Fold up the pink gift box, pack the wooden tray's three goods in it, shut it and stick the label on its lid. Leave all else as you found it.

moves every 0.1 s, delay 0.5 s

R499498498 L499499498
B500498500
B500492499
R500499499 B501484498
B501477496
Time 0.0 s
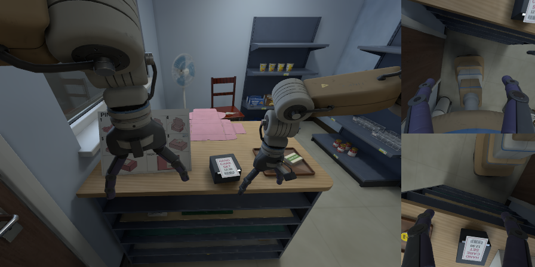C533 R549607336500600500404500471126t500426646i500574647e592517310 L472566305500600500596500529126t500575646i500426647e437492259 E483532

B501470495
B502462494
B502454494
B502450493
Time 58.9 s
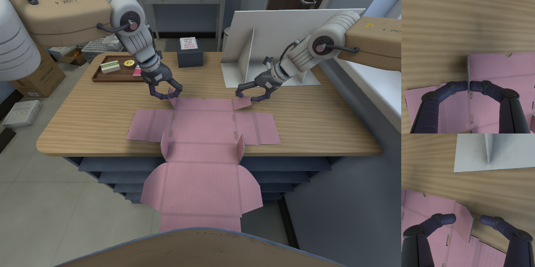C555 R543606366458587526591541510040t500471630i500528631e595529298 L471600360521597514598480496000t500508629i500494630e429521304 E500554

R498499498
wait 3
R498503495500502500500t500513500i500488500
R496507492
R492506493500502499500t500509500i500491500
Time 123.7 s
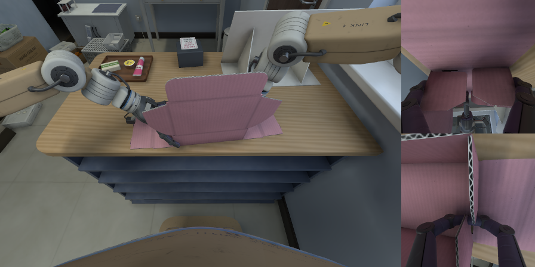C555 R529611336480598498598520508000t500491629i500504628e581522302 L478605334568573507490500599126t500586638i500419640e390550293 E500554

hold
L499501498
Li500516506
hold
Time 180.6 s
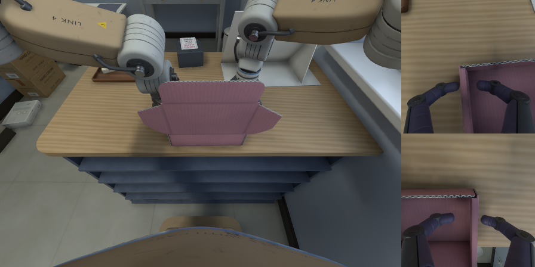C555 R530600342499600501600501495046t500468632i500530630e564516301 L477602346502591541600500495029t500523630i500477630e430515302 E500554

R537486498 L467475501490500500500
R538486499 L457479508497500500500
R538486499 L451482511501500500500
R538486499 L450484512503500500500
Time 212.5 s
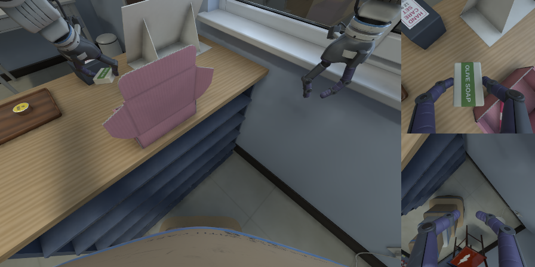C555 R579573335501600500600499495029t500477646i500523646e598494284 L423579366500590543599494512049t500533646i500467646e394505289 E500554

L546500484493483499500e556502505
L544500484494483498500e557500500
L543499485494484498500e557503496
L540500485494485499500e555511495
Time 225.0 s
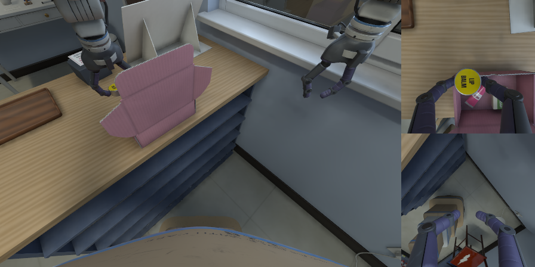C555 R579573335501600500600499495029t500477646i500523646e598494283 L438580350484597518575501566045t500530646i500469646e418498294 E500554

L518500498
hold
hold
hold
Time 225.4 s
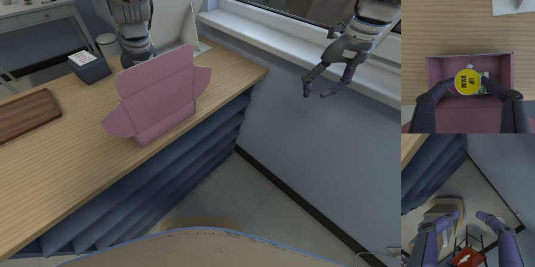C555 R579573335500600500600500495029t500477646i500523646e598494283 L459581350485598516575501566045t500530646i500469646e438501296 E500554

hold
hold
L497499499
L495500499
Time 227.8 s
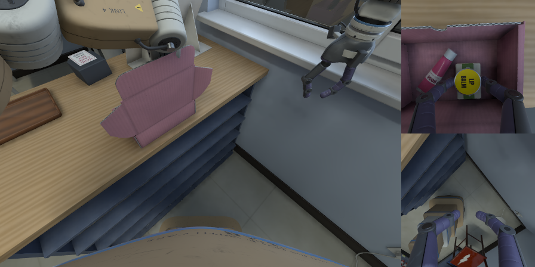C555 R579573335500600500600500495029t500477646i500523646e598494283 L469601351486598516575500567046t500531646i500468647e445515300 E500554

L458465493493500495500
L455468492493500494500
L455471492493500494500
L459473492493500494500
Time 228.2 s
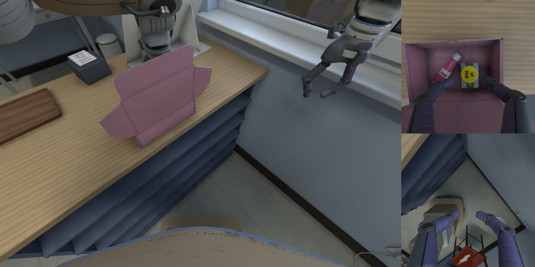C555 R579573335500600500600500495029t500477646i500523646e597494283 L468583350487598515575500566059t500538646i500462647e444505296 E500554

L474482494
hold
hold
hold
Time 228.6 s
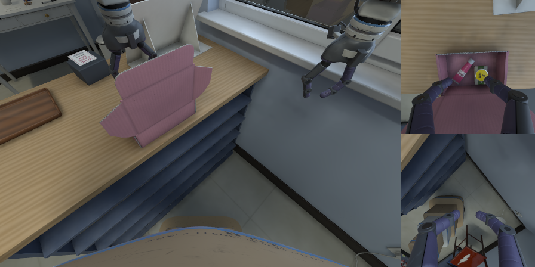C555 R579573335500600500600500495029t500477646i500523646e598494283 L450566348496600506575499566062t500540646i500461647e430493291 E500554

hold
hold
L499501497
hold
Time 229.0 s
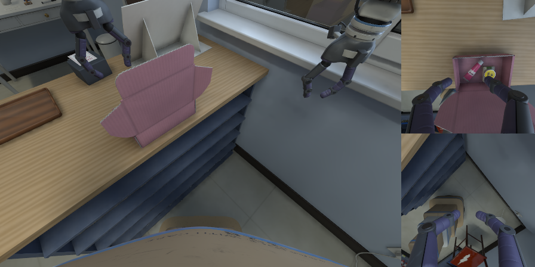C555 R579573335500600500600500495029t500477646i500523646e598494284 L441560347500600501575499566062t500540646i500461647e428491290 E500554

hold
hold
B501499503
B502495511
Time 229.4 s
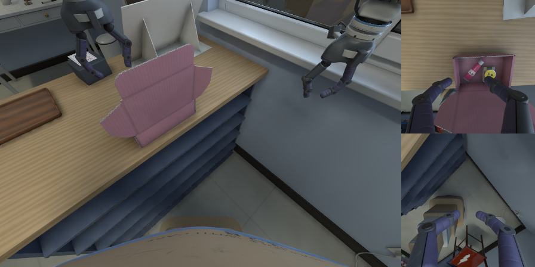C555 R579573335500600500600500495029t500477646i500523646e598494283 L441561347500600501575500566062t500540646i500461647e428491290 E500554

B505489522
B508482535
B511477546
B513473555
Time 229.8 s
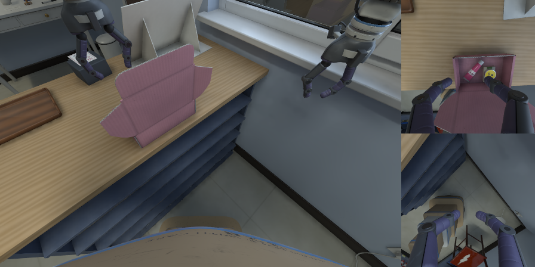C555 R579573335500600500600500495029t500477646i500523646e598494283 L441561346500600501575500566062t500540646i500461647e428491290 E500554

B515470564
L500499498 B516467570
B518464576
B519463577
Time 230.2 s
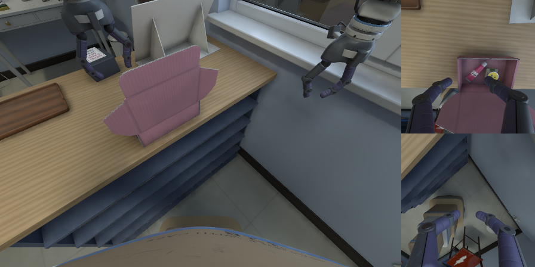C555 R579573336501600500600499495029t500477646i500523646e598494282 L441561347500600501575500566062t500540646i500461647e428491291 E500554

B519462579
B519463576
B518465573
B516468568
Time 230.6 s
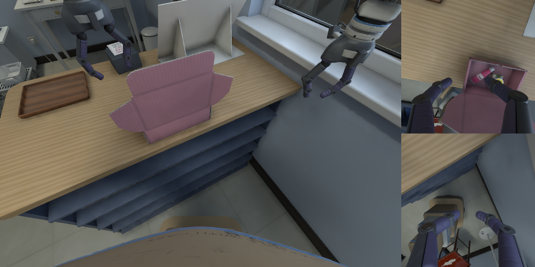C555 R579573335501600500600500495029t500477646i500523646e597494280 L441561347500600501575500566062t500540646i500461647e428491291 E500554

B514471562
B513474553
B510480541
B507485530
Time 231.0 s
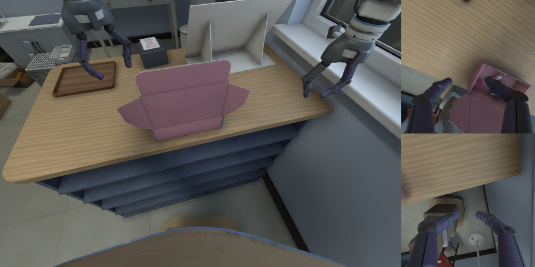C555 R579573335500600500600500495029t500477646i500523646e597494280 L441561347500600501575500566062t500540646i500461647e428491291 E500554

B504491519
hold
hold
hold
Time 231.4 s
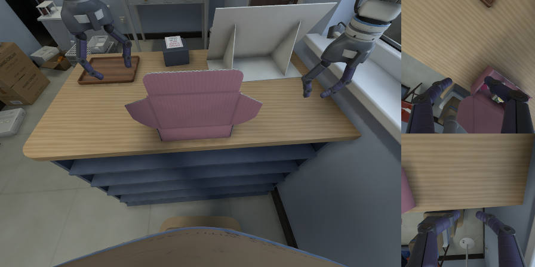C555 R579573335500600500600500495029t500477646i500523646e597494281 L441561346500600501575500566062t500540646i500461647e427491290 E500554

hold
R490490496494511506500 L501495491499496496500t500498500i500502500
R480480493489522512500e480496507 L502490484498493493500t500488500i500512500e482492493
R475476491486526514500e478493505 L501487480497491491500e477492490
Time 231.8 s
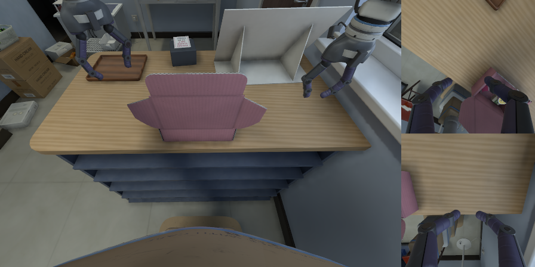C555 R579573335500600500600500495029t500477646i500523646e597494283 L441561346500600501575500566062t500540646i500461647e427491290 E500554

R476476491486526514500e482495504 L501488479497491490500t500488500i500512500e477493491
R477477491486526515500e490499503 L502488480497491490500t500496499i500506499e475495490
R478478490486526515500e501502501 L503488481497491491500t500486496i500519494e476497491
R478478490486526515500e511504498 L503488481497491491500t500495499i500507499e476498490
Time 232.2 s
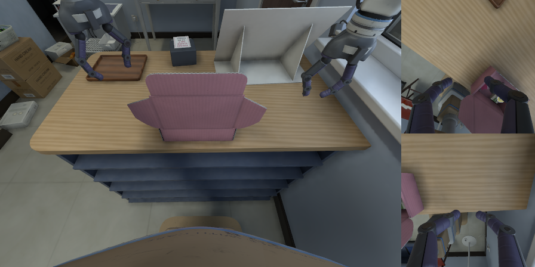C555 R576571334494600495599505484029t500477646i500523646e596494284 L441560344503600500572498569061t500539646i500462647e426491289 E500554

R478478490486526515500e522507495 L503488481497491491500t500487496i500518494e475499489
R477478489485526515500e532514493 L503488480497491490500t500504502i500494503e474502490
R477479489486526515500e539522492 L503488480497491490500t500505502
R477479489486526515500e544531491 L503489481496491490500
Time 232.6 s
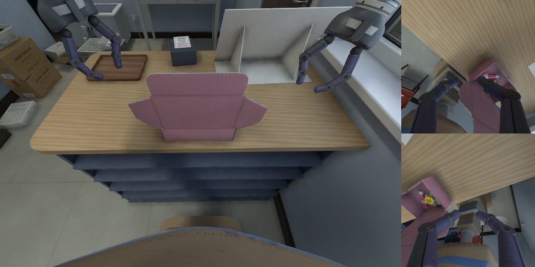C555 R566561331469593482583517446029t500477646i500523646e591492285 L443555337517599497562492578035t500526646i500474646e415486285 E500554

R477479489486526515500e542537490 L503489481496492491500
R477479490486527515500 L504491481497492491500
R478478490486527515500 L505494482497492491500
R476479488487526515500 L508502486498493493500
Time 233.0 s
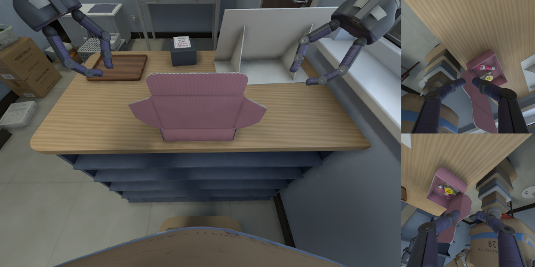C555 R556551328443580482552518416029t500477646i500523646e601494282 L445550329530595496549487586016t500518644i500485644e403486279 E500554

R473484486487526515500 L511511490498496495500
R468502480490519511500 L512517494499498498500
R467519475494511507500 L511518497
R477517481 L506512498
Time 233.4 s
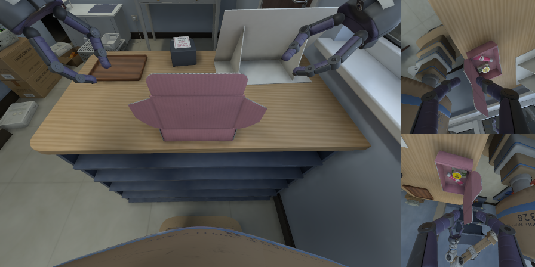C555 R545542324423563493513506401029t500477646i500523646e619509276 L447546322543590497536486592029t500523646i500478647e390490275 E500554

R491505492500501502500
R498500497 L500499499
hold
hold
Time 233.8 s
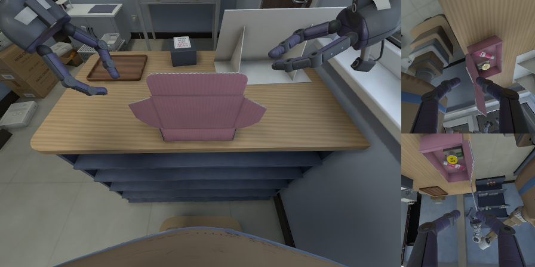C555 R533540318414549510482489402029t500477646i500523646e629523270 L451551319548588498530486594029t500523646i500478647e383496275 E500554

hold
R499499499
R498499499 L499498500
hold
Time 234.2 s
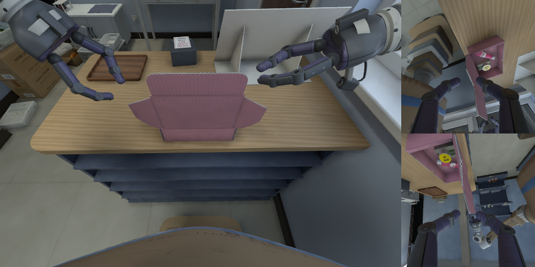C555 R529543315413547512480488403029t500477646i500523646e630527269 L453553318548588498530486594029t500523646i500478647e383498276 E500554

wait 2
R492503500
R483508502
R479510503
R480509503e489499514
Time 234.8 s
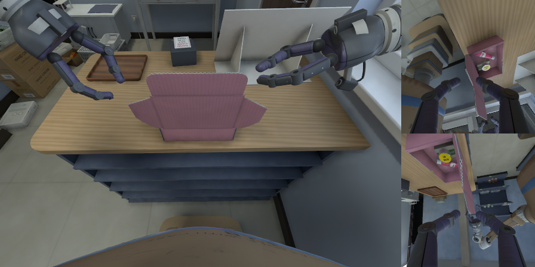C555 R529543315413547512480488403029t500477646i500523646e630527269 L452553319548588498530486594029t500523646i500478647e383498276 E500554

R488505501
hold
hold
hold
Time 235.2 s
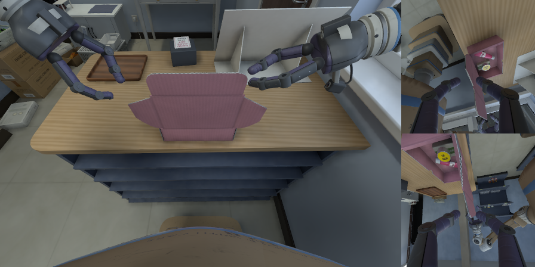C555 R524546316413547511481488403029t500477646i500523646e628528272 L452553319548588498530486594029t500523646i500478647e383498276 E500554

R500499499
hold
Rt500506500i500495500
hold
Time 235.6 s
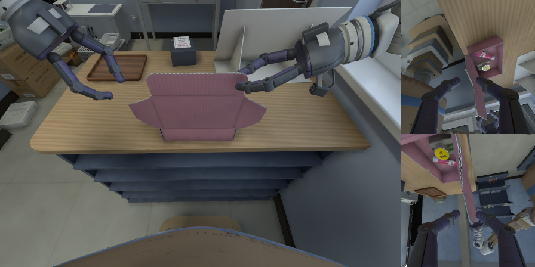C555 R520548317413547512480488403029t500477646i500523646e626527275 L452553319548588498530486594029t500523646i500478647e383498276 E500554

Rt500506500
Rt500506500i500495500
Rt500506500i500495500
Rt500506500i500495500
Rt500506500i500495500
Rt500506500i500495500
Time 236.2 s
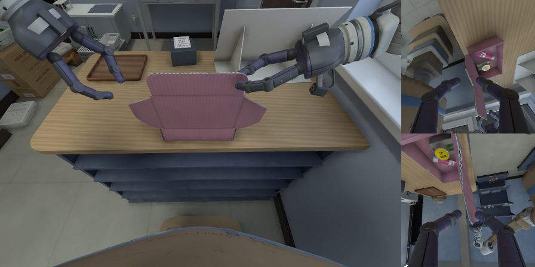C555 R520548317413547512480488403022t500481646i500520647e626527275 L452553319548588498530486594029t500523646i500478647e383498276 E500554

Rt500506500i500495500
Ri500495500
R500499501497502501500t500503499i500497499
R500499504491505503500t500507496i500490495
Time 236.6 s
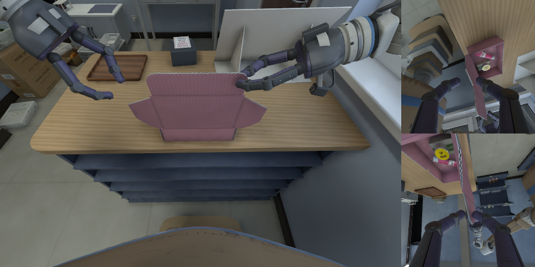C555 R520548317413547512480488403010t500488646i500515647e626527275 L452553319548588498530486594029t500523646i500478647e383498276 E500554

R499499506486508504500t500512493i500483491
R499499507484508504500t500513493i500480490
R500500507484508504500
R500500508484508504500
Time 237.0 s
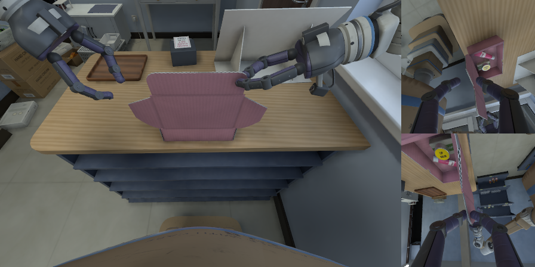C555 R520548317413547512480488403001t500493647i500511647e626527275 L452553319548588498530486594029t500523646i500478647e383498276 E500554

R500502508484508504500
R500503509484508504500
R500505509484508505500
R500507509484508505500
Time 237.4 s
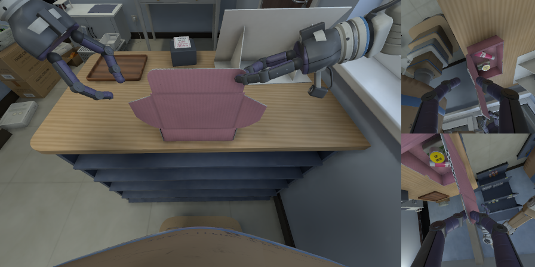C555 R520548320411545512473470409000t500494646i500510646e625529276 L452553319548588498530486594029t500523646i500478647e383498276 E500554

R499509509483508505500
R499511508483508504500
R499513507483507504500
R499515505483507504500
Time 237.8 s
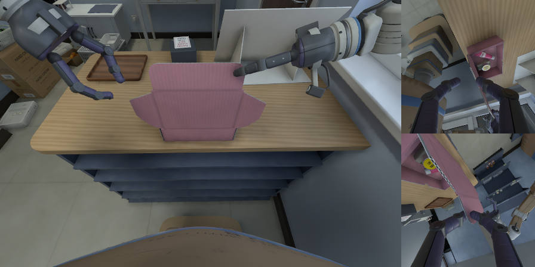C555 R520548324410542512466448422000t500494646i500511646e625531278 L452553319548588498530486594029t500523646i500478647e383498276 E500554

R498517504482507504500t500510495
R499517502482507503500
R499515500483506503500
R499513499483506504500t500508496
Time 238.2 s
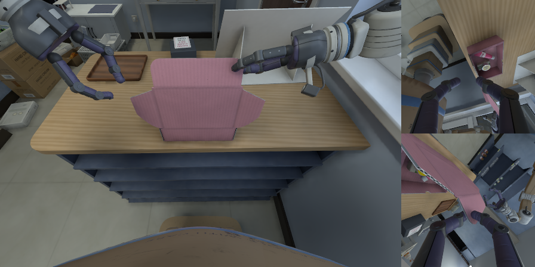C555 R520550328408537513464429440001t500495646i500513647e624535279 L452553319548588498530486594029t500523646i500478647e383498276 E500554

R499512498483506503500
R499513497483506502500e500505499
R499513496483506502500
R499511495483506502500
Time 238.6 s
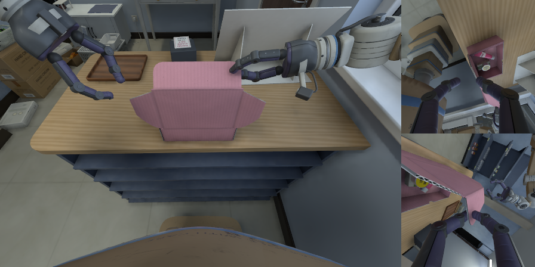C555 R520555331406533513465414463000t500497645i500513647e623539279 L452553319548588498530486594029t500523646i500478647e383498276 E500554

R499511494483505501500
R500511493483505501500
R499509493487504501500
R499506495493502500500t500507496i500477489
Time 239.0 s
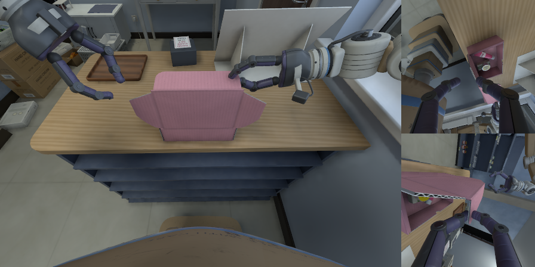C555 R520559331406530513468406489000t500497645i500513647e624543278 L452553319548588498530486594029t500523646i500478647e383498276 E500554

hold
hold
hold
R500501499t500506498i500482493
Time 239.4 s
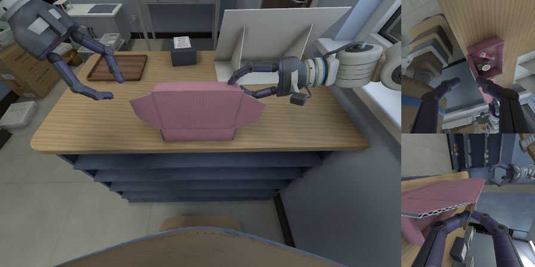C555 R520563330406530513472405515000t500497645i500513647e624546277 L452553319548588498530486594029t500523646i500478647e383498276 E500554

R501499499t500502499i500494498
R506497500t500499500i500501500
R512494500t500497500i500503500
R517492500t500495500i500504499
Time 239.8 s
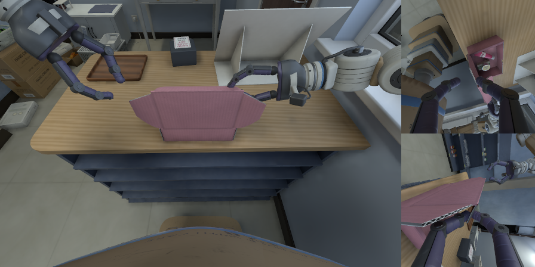C555 R520564329406530513473406521000t500497645i500512647e624546277 L452553319548588498530486594029t500523646i500478647e383498276 E500554

R520490500t500482501i500511499
R521490500i500510498
R519491500t500487501i500509498
R510494500i500501499
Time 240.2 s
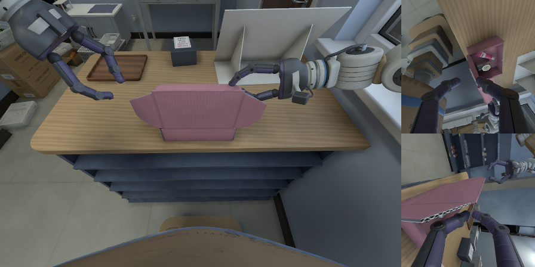C555 R522564330406531513473406521003t500496645i500516648e625546276 L452553319548588498530486594029t500523646i500478647e383498276 E500554

Rt500498500i500496500
R500498499
hold
R500497499502499499500
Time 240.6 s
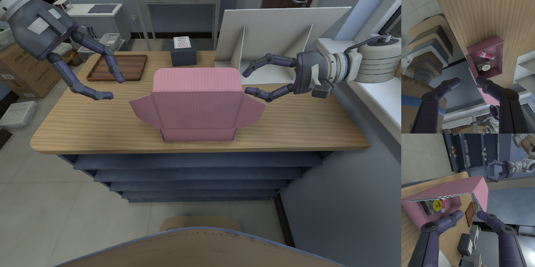C555 R530560330406531513472406521030t500480646i500526647e628543273 L452553319548588498530486594029t500523646i500478647e383498276 E500554

R502493499510492494500
R505488500518485488500
R507484500523481486500
R507484499524481485500
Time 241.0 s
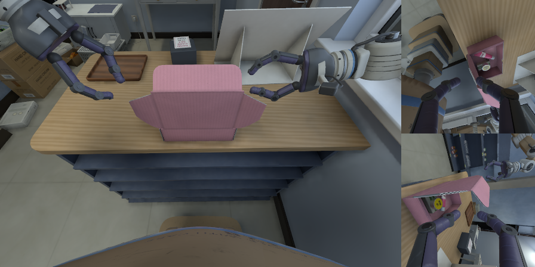C555 R532559330406531513472406521031t500477646i500524646e629543272 L452553319548588498530486594029t500523646i500478647e383498276 E500554

R507483499524480485500
R506484499524480485500e482458512
R505485498524481485500
R505487497524480486500
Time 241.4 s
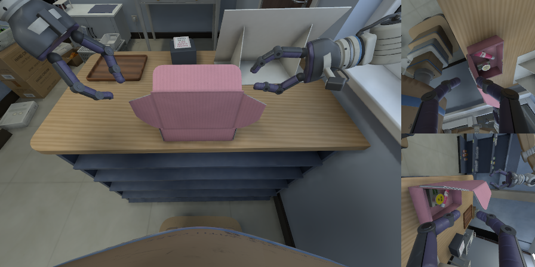C555 R534556330408540506460408499030t500477646i500524646e627538275 L452553319548588498530486594029t500523646i500478647e383498276 E500554

R505490496523478487500
R504493494522478489500
R503496493522477490500
R503499490522475491500
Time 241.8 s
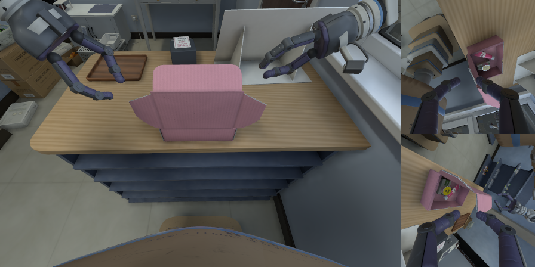C555 R537550330419558498449427455030t500477646i500524646e621522280 L452553319548588498530486594029t500523646i500478647e383498276 E500554

R502503489521473492500
R501505488520473493500
R501507487519473494500
R501507487519473494500
